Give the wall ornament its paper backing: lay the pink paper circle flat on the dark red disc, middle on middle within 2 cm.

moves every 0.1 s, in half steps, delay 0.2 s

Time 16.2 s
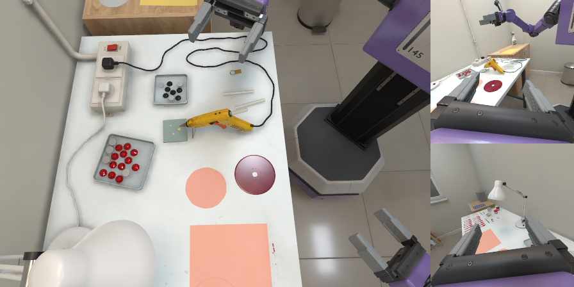C570 R501601334454507412411500546094e554631454 L581649260444507582579535551094e669592245

hold
R498508486504502497500
R496520464509506492500
R495538436516510487500
R495554412521514482500
R496568395526518477500
R497576389528520477500
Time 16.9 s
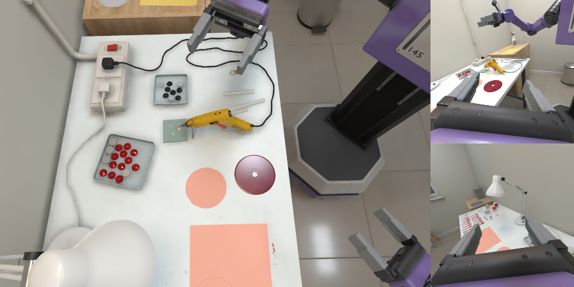C570 R500605328452514414413501549094e550627452 L581649260444507582579535551094e669592245

R499586391530520474500
R500596396530520474500
R500606405530520474500
R499614413530520474500
R497622423530520474500
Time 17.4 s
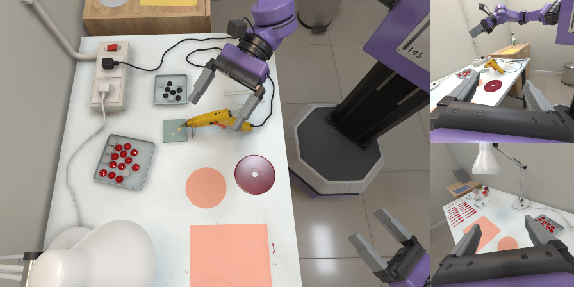C570 R499622306446539426421505561094e534599434 L581649260443507582579535551094e669592245

R494630432530520474500
R492636444530520474500
R488638453530520474500
R486638464530520474500
R485636472530518474500
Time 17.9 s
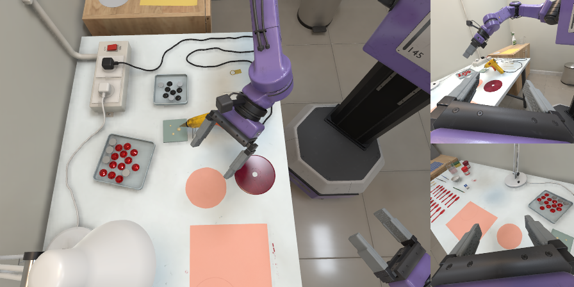C570 R498647292445562444431504572094e528587405 L581649260443507582578535551094e669592245

R486624480526516475500
R487604486523514480500
R493572493516510485500
R497540496
R500516500
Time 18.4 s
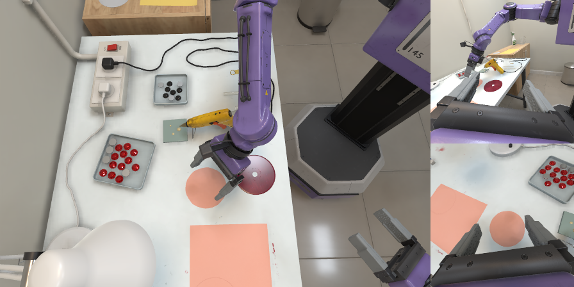C570 R494672286452580464440500580094e527592384 L581649260443507582579535551094e669592245

hold
hold
R486506492498500500462
R473512484498500502460
R459518475498500502460
R454524469498500502460
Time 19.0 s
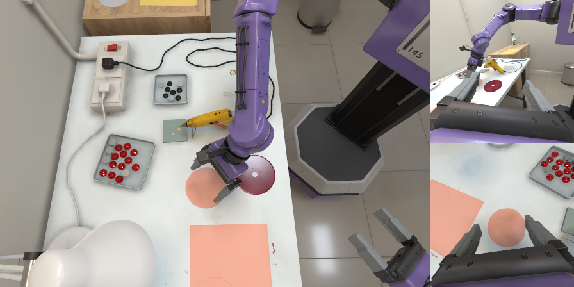C570 R494675286453582466442500581088e528594380 L581649260444507582579535551094e669592245

R450532468498500502460
R450542468498500502481
R457548475498500502500
R468550479498500502500
R480546487
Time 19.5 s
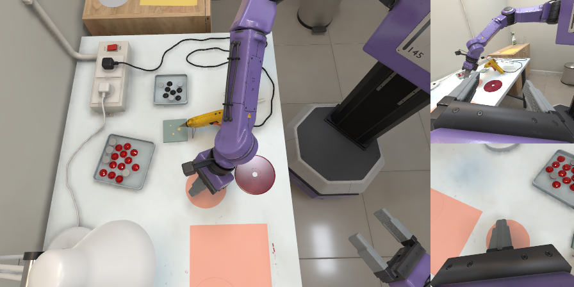C570 R485681280452581466442500581000e528601373 L581649260443507582579535551094e669592245

R489542494498500502500
R493532497
R498524500
R500514500
hold
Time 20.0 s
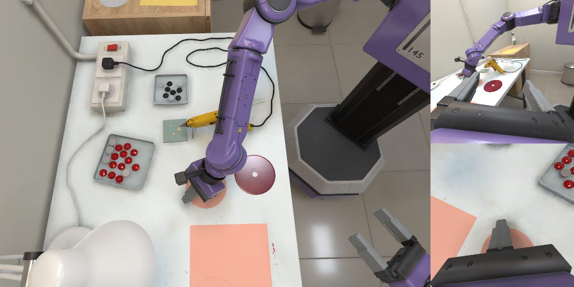C570 R480690278451580465442500582000e530608368 L581649260443507582579535551094e669592245

hold
hold
R511504506500504500500
R524504512502508498500
R540504517502510498500
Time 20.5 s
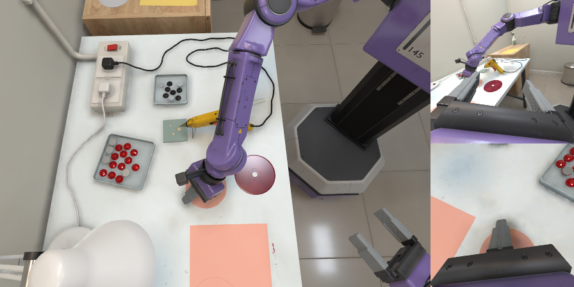C570 R480691278450579465442500581000e530609368 L581649260444507582579535551094e669592245

R548504518502508498500
R548504518502506498500
R543504515
R528504511
R515504505502500498500
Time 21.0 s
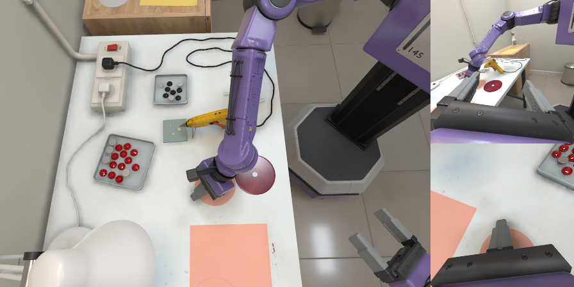C570 R487691280449580467446500584000e529606370 L581649260444507582579535551094e669592245

R507504503502500498500
hold
hold
R517504503
R531504505502500498500
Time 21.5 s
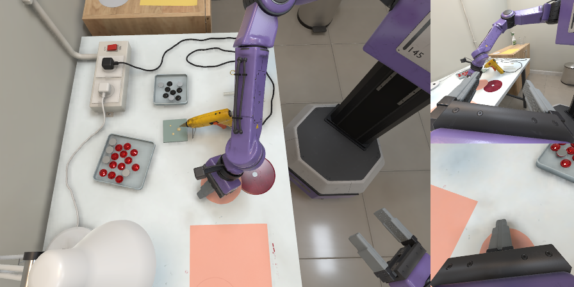C570 R490691281450580468447500585000e529605370 L581649260444507582579535551094e669592245

R550504508
R560504508
R569504512504500497500
R574504516503500495500
R570504518
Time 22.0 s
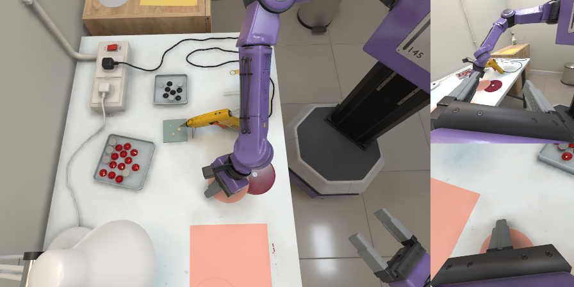C570 R497691282450581468447500585000e529603371 L581649260444507582579535551094e669592245

R563504522
R552502521504500497500
R543500523
R534498518
R525496516502500498500
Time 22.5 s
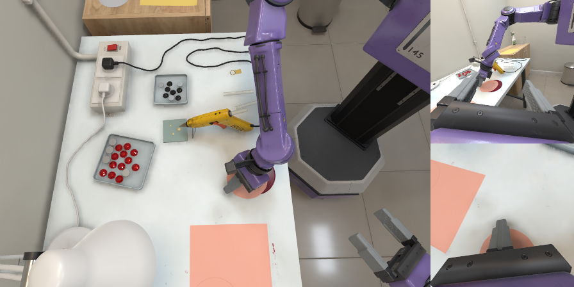C570 R510691285452582469446500584000e529600372 L581649260444507582579535551094e669592245

hold
R507498505
hold
hold
hold
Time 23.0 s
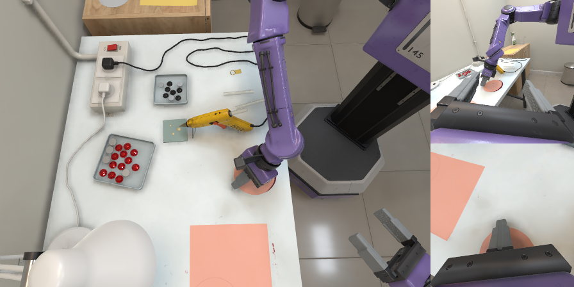C570 R515691288453583470446500584000e529598373 L581649260444507582579535551094e669592245

R502480500500500500512
R506456501500500500540
R515426504500500498540
R528406509500500498540
R543396513502500498540
R556396517502500498518
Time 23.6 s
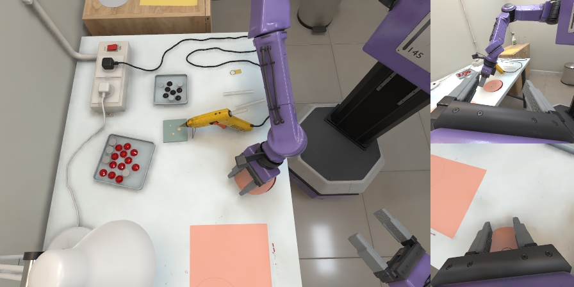C570 R516686288453583470446500584047e529595374 L581649260444507582579535551094e669592245

R558410518
R554428517
R537456512
hold
R506494501502502500500
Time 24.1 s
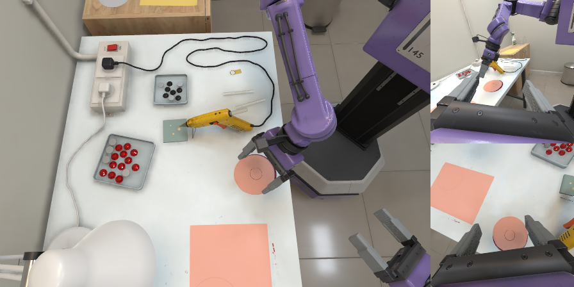C570 R526666291454584470446500584094e531584380 L581649260444507582579535551094e669592245

hold
hold
hold
hold
hold
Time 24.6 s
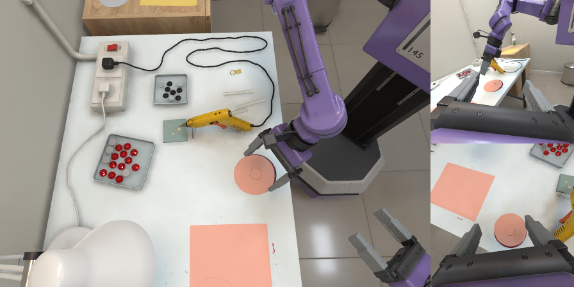C570 R528663292454584471447500585094e532582381 L581649260444507582579535551094e669592245

hold
hold
hold
hold
hold
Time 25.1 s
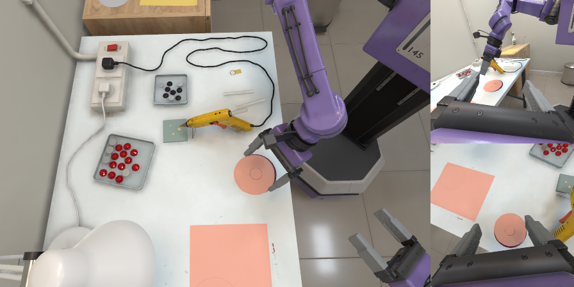C570 R528664292454584471447500585094e532582380 L581649260444507582579535551094e669592245

hold
hold
hold
hold
hold
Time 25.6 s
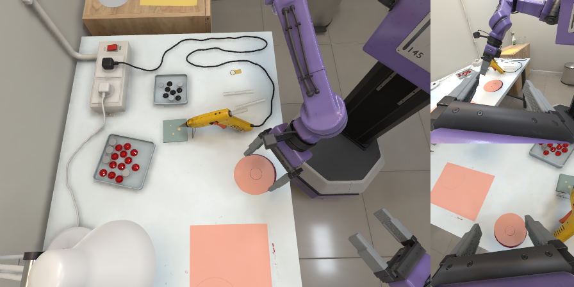C570 R528664292454584471447500585094e532582380 L581649260444507582579535551094e669592245

done
